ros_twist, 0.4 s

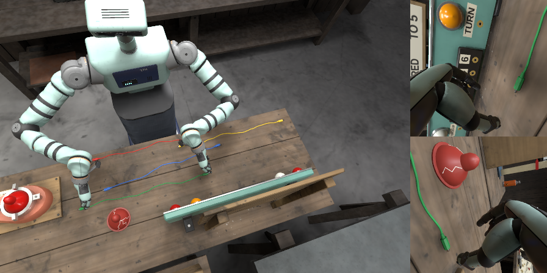R 528 -356 87, 8 -49 -87, 99 14 2, 35, tips 13 7 104, 13 73 106, 5 37 63. L 538 209 89, 9 50 -86, -99 15 -1, 35, tips 13 -7 104, 13 -73 106, 5 -37 63. Base. Camera 821 12 1128, -37 20 -91, 32 94 8

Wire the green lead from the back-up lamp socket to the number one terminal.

right_twist: {linear: {x: 0.026, y: -0.056, z: -0.124}, angular: {x: -0.01, y: -0.02, z: -0.34}}
right_gripper: {position: 0.025}
right_thumb: {thumb_x: 0.000, thumb_y: 0.003, thumb_z: 0.000}
right_index: {index_x: 0.000, index_y: -0.013, index_z: 0.001}
right_middle: {middle_x: 0.000, middle_y: 0.000, middle_z: 0.000}
left_twist: {linear: {x: 0.034, y: -0.049, z: -0.125}, angular: {x: -0.01, y: -0.03, z: 0.28}}
left_gripper: {position: 0.025}
left_thumb: {thumb_x: 0.000, thumb_y: -0.003, thumb_z: 0.000}
left_index: {index_x: 0.000, index_y: 0.013, index_z: 0.001}
left_middle: {middle_x: 0.000, middle_y: 0.000, middle_z: 0.000}
cmd_vel: {linear: {x: 0.000, y: 0.000}, angular: {z: 0.000}}
